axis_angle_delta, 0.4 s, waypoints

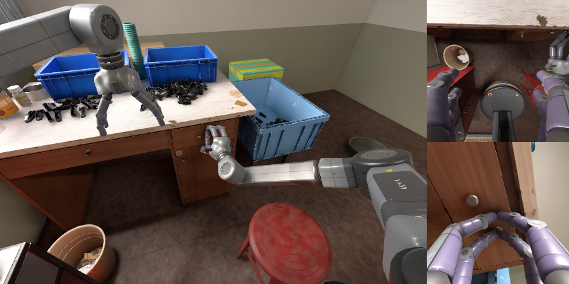R 801 -223 85, 100 -1 0, 0 -25 97, 0, tips 22 -11 173, 22 8 173, -22 9 175, -22 -9 175. L 663 81 288, 0 0 -100, 0 -100 0, 151, tips 22 88 176, 22 -88 176, -22 -88 176, -22 88 176. Camera 130 -25 622, 72 -22 -66, -29 -96 0

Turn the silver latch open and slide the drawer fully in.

right position: 0.4 -0.1 0.0; rotation: 0.86 0.38 0.34 0.1; thumb: 0.0 2.9 -1.7; index: 0.0 -3.9 -2.7; middle: 0.0 -4.4 -3.0; ring: 0.0 4.4 -3.0
left position: 0.0 0.0 0.0
